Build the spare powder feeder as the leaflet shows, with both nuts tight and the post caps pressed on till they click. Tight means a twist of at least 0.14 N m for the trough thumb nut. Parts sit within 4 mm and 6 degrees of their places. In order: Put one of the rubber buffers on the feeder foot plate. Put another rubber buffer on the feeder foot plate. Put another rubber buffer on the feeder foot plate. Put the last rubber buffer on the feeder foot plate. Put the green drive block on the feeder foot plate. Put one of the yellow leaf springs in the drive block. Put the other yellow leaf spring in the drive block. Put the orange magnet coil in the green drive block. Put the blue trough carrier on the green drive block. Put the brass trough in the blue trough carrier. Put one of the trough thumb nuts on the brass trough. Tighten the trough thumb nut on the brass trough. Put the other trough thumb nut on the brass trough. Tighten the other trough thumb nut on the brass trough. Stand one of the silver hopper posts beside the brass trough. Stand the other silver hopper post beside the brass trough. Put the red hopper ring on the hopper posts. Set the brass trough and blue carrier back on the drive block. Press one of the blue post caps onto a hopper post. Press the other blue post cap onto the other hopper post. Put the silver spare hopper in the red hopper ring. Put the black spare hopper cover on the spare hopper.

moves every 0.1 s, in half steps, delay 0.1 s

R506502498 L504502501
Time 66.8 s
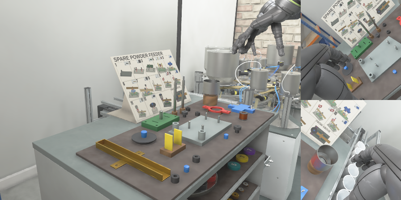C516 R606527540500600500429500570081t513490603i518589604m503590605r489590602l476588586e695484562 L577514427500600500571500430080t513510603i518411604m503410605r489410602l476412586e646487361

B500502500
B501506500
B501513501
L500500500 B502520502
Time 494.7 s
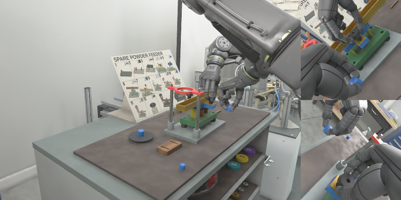C516 R556559473497600494450493414024t518521605i520559605m505558605r492536547l482535543e640526503 L564560445496600504565506424006t512471604i520452605m504453605r491464547l482465543e526476394

Rt496485500i500513500m500514500r500499503
Rt497482500i500517500m500517500r500498506l500498505
Rt498482500i500518500m500518500l500499503
Rt499483499i500516499m500518500r500500503l500500503
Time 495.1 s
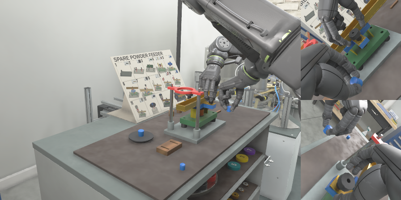C516 R556559473497600494450493414057t514505605i520575605m505574605r492534552l482533547e640526503 L564560445496600504565506424006t512471604i520452605m504453605r491464547l482465543e526476394

Rt499487498i500510499r500500502l501500501
Ri500506499r500500502l501500501
Rl500500501
Rl500500501
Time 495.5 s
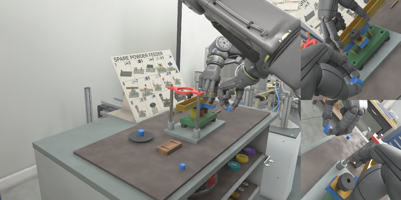C516 R556559473497600494450493414081t513490603i520588604m505588605r492534554l482533549e640526503 L564560445496600504565506424006t512471604i520452605m504453605r491464547l482465543e526476394

Rr500500501l500500501
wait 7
R499498498
R499492498 Lt501487495i499508497
R501484498e496486501
R501474498e499474502
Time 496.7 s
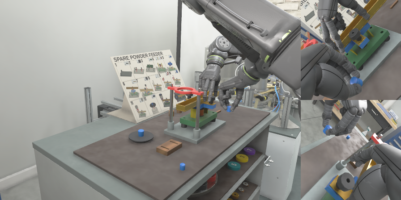C516 R556558473497600494450493414081t513489603i520589604m505589605r492534556l482533550e640525503 L564560445496600504565506424005t512470604i521452605m504453605r491464547l482465543e526476394

R501466498e497466503
R501456504502502499500
R503444518502508499500e505462503
R508446543502520499500e521460502 L497486497500504500500e503484489
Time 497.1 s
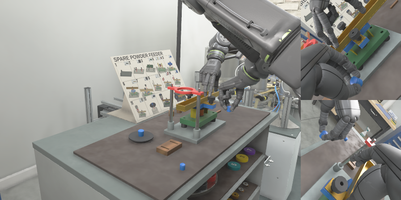C516 R556552474497600495449494414081t513489603i520589604m505589605r492534556l482533550e640520503 L564560445496600504565506424005t512470604i521452605m504453605r491464547l482465543e526476394

R516462577499532498500e538468501 L491464498500510500500e497468468
R521482600499542498500 L480438502500520500500e482460439
R523492614501548498500 L464418504500528500500e464462413
R524498618503550497500 L446412507502532499500e451472396
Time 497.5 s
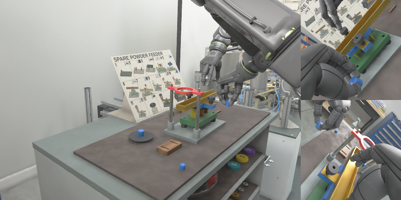C516 R559547489497600495432494426081t513489603i520589604m505589605r492534556l482533550e647516503 L562552446496600504558506419005t512470604i521452605m504452605r491464547l482465543e524470387

R522498619503552497500 L429416508502534499500t502487496m500505497
R523500620503552497500 L420424511502534499500t503485495i497509497m500507497
R523500620501552498500 L416432512500532500500t503483494i497510496m500508496
R525500622501550498500 L422450512500528500500t503482493i497511496
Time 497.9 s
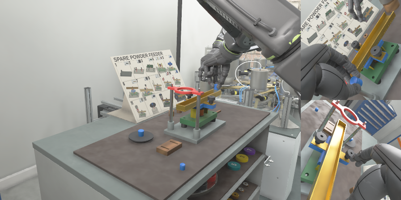C516 R562547506497600496416496446081t513489603i520589604m505589605r492534556l482533550e651515503 L552540448498600505543506410005t512470604i520451605m504453605r491464547l482465543e518468373

R525500620503550497500 L438476510501520502500
R525500620503550497500 L456500505
R525500620503552497500e496490499 L471516502
R525498622503552497500 L484516501t502485495i498510496m500506497
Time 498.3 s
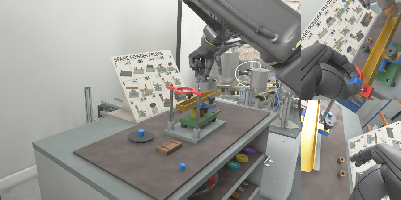C516 R567548529498600497403497475081t513489603i520589604m505589605r492534556l482533550e653515503 L541537450498600506533506406005t512470604i520451605m504453605r491464547l482465543e511472363

R525498620503552497500 L493514498t501488496i499509496m501504498
R523498620503550497500
R522500619503550497500
R519508603503544497500 Li498508497
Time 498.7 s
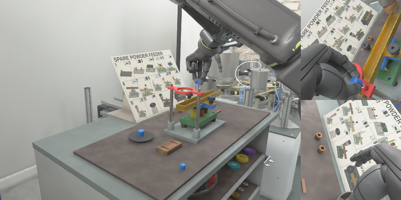C516 R571548549499600498400499503081t513489603i520589604m505589605r492534556l482533550e650514503 L540539450497600506533506406006t512471604i521452605m506452605r491464547l482465543e511473364

R514524575504534499500
R508530543504520499500
R504524520504510499500
hold
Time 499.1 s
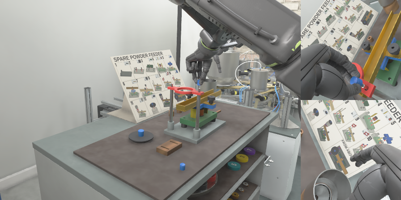C516 R573552559500600499402500518081t513489603i520589604m505589605r492534556l482533550e646515503 L540539450497600506533506406006t512471604i521452605m506452605r491464547l482465543e511473364

hold
Lt503487496m499506497
hold
hold
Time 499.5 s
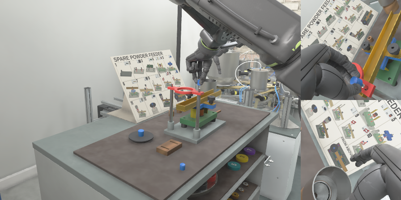C516 R573552560500600500402500519081t513489603i520589604m505589605r492534556l482533550e646515503 L540539450497600506533506406006t512471604i520452605m505453605r491464547l482465543e511473364

hold
hold
L501498496500502500500
hold
hold
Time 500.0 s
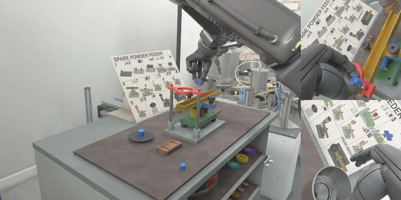C516 R573552560500600500402500519081t513489603i520589604m505589605r492534556l482533550e646515503 L540539450498600506533506406006t513471604i520452605m505453605r491464547l482465543e511473363

Lm500504498
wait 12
L501502496
L499506496
L499510496
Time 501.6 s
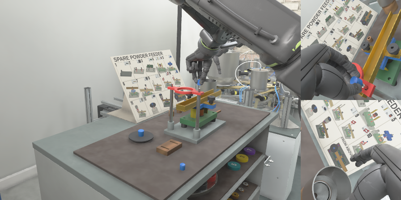C516 R573552560500600500402500519081t513489603i520589604m505589605r492534556l482533550e646515503 L540539450497600506532506406006t513470604i520452605m505452605r491464547l482465543e510473363

L499510496
L501510496
L501508498
L501508498
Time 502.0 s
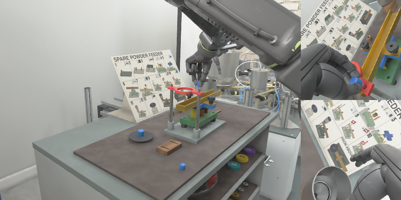C516 R573552560500600500402500519081t513489603i520589604m505589605r492534556l482533550e646515503 L540541450497600505532506406006t513470604i520452605m505452605r491464547l482465543e510474364

L501506498e501500504
L501508496e501500504
L499506496
L499506496
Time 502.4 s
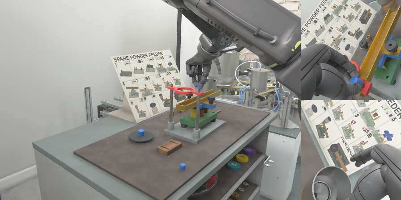C516 R573552560500600500402500519081t513489603i520589604m505589605r492534556l482533550e646515503 L540542450498600506532506406006t513470604i520452605m505452605r491464547l482465543e510474364

hold
hold
hold
hold
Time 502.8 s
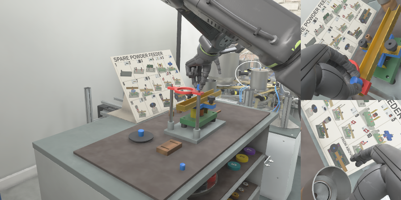C516 R573552560500600500402500519081t513489603i520589604m505589605r492534556l482533550e646515503 L540543450498600505532506406006t513470604i520452605m505452605r491464547l482465543e510474365

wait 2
L501502498
L501508498
L501512498
L501512496
L499510496
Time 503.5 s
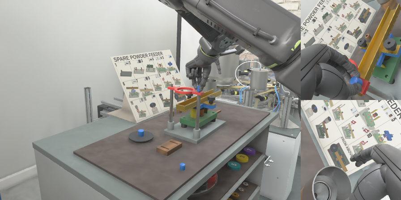C516 R573552560500600500402500519081t513489603i520589604m505589605r492534556l482533550e646515503 L540544450498600505532506406005t513470604i520452605m505452605r491464547l482465543e510475365

hold
L499506496t502485494i497510496
Lt502483493m500506498
Lt503481492i497512495
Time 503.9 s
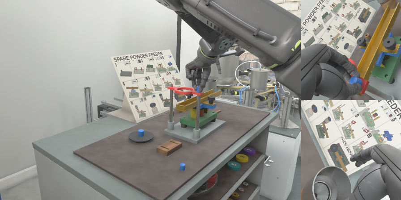C516 R573552560500600500402500519081t513489603i520589604m505589605r492534556l482533550e646515503 L540545450497600506532506406005t512470604i520452605m505452605r491464547l482465543e509476365

Lm500507497
Lt503482493
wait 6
L501500498
L501498498
L501494498
L501490496
L501490496t502485495i499510496m500506498
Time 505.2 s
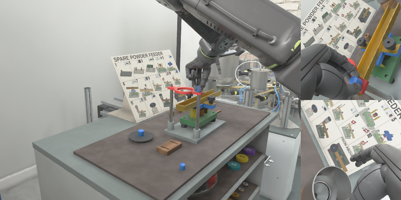C516 R573552560500600500402500519081t513489603i520589604m505589605r492534556l482533550e646515503 L540545450498600505532506406005t512470604i519451605m505452605r491464547l482465543e510475365

Lt502488496i499509497m500504499
hold
hold
Lm500505498
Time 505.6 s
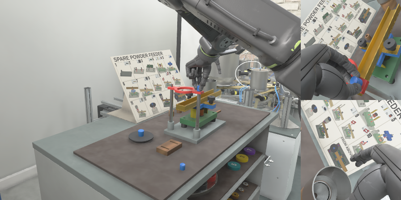C516 R573552560500600500402500519081t513489603i520589604m505589605r492534556l482533550e646515503 L540544450497600505532506406006t512470604i520451605m505452606r491464547l482465543e510475365

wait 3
L501502498
L499504498
L499508498
L499506496
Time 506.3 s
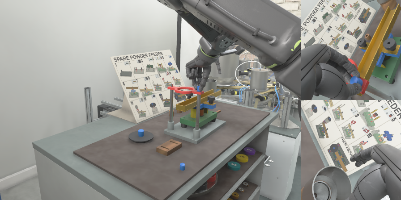C516 R573552560500600500402500519081t513489603i520589604m505589605r492534556l482533550e646515503 L540544450498600505532506406006t513470604i520451605m505452606r491464547l482465543e509475365

L501504496
hold
Lt502485495i498510496m500506497
Lt502483494i498511496
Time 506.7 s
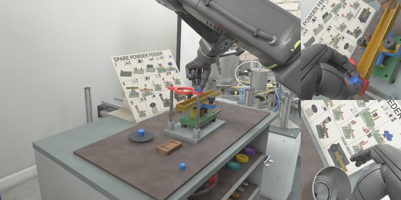C516 R573552560500600500402500519081t513489603i520589604m505589605r492534556l482533550e646515503 L540545450497600506532506406005t512470604i520452605m505452605r491464547l482465543e509476365

Lt502481492i497512495m499507496
Li497511495
hold
Lt503482493
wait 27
Lt502489496i498507497m500504498
L501498496t500498500i500501500m500501500
Lt500501500i500499500m500499500
Lt500501500i500499500m500498500
L499500498t500501500i500498500m500498500
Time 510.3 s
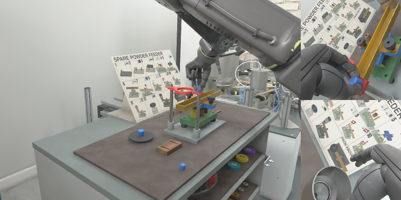C516 R573552560500600500402500519081t513489603i520589604m505589605r492534556l482533550e646515503 L540545450498600506532506406008t512472604i521450605m504451605r491464547l482465543e509476365

L499494498t500502500i500498500m500497500
L499470498t500508500i500492500m500491500r500501502l500501502
L498446492502502499500r500502503e509476474
L492448473500516500500i499495500m501495500r501503504l501502504
